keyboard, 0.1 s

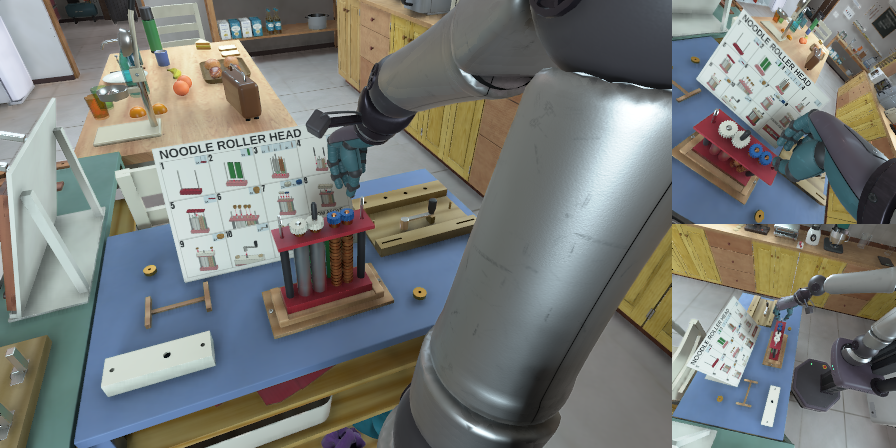R 7 371 586, -1 100 2, -46 -2 89, 17, tips 15 31 124, 21 63 125, 4 63 125, -13 63 122, -28 65 109. Base. Camera 645, -2 61 79, 100 3 0

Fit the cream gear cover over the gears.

> d1 B 0 -16 0.0
